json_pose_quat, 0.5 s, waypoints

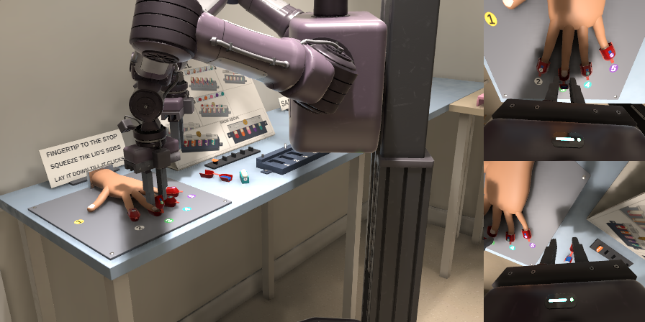R 423 -63 106, 0 0 -100, 4 -100 0, 30. L 421 149 52, 0 0 -100, -64 -77 0, 20. Base. Camera 93 1110 493, 13 -93 -34, -99 -13 -3
{"right": {"position": [0.423, -0.063, 0.106], "rotation": [0.002, 1.000, 0.019, -0.001], "gripper": 0.030}, "left": {"position": [0.421, 0.149, 0.052], "rotation": [0.001, 0.941, -0.338, -0.001], "gripper": 0.020}, "base": [0.000, 0.000, 0.000]}

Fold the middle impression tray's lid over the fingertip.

{"left": {"position": [0.432, 0.141, 0.033], "rotation": [0.001, 0.941, -0.337, 0.000], "gripper": 0.019}}
